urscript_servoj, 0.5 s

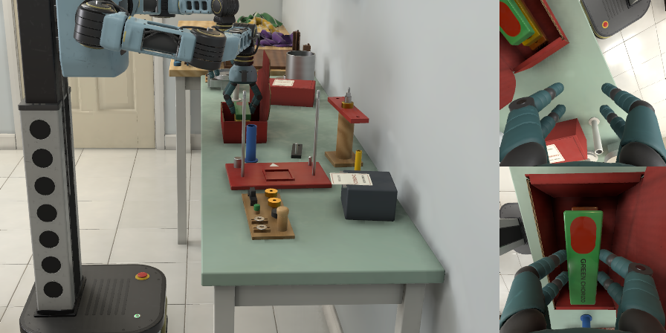R joints 78 5 -87 78 78 -90 73, 459 51 77, -1 -1 -100, 100 0 -1, 40, tips 18 -27 131, 19 29 131, -19 28 131, -19 -28 131. L joints 71 65 -70 120 84 -96 23, 413 251 134, 0 0 -100, -86 50 0, 52, tips 19 34 131, 19 -34 131, -19 -34 131, -19 34 131. Torso joints 656. Base. Camera 307 -1964 644, 8 93 -35, 100 -8 2
servoj([1.3664, 0.0838, -1.5239, 1.3539, 1.3698, -1.5629, 1.2716]) # right
rq_move(165) # right
set_thumb([0.018, -0.027, 0.131]) # right
set_index([0.019, 0.029, 0.131]) # right
set_middle([-0.019, 0.028, 0.131]) # right
set_ring([-0.019, -0.028, 0.131]) # right
servoj([1.2378, 1.1368, -1.2272, 2.0918, 1.4668, -1.6746, 0.3991]) # left
rq_move(136) # left
set_thumb([0.019, 0.034, 0.131]) # left
set_index([0.019, -0.034, 0.131]) # left
set_middle([-0.019, -0.034, 0.131]) # left
set_ring([-0.019, 0.034, 0.131]) # left
set_torso([0.656])
set_base([0.000, 0.000, 0.0000])

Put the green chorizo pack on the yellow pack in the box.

servoj([1.3320, 0.0745, -1.5454, 1.3222, 1.3325, -1.5182, 1.2549]) # right
rq_move(199) # right
set_thumb([0.018, -0.019, 0.129]) # right
set_index([0.019, 0.016, 0.128]) # right
set_middle([-0.019, 0.016, 0.128]) # right
set_ring([-0.019, -0.016, 0.128]) # right
rq_move(135) # left
set_thumb([0.019, 0.035, 0.131]) # left
set_index([0.019, -0.035, 0.131]) # left
set_middle([-0.019, -0.035, 0.132]) # left
set_base([0.000, 0.000, -0.0001])
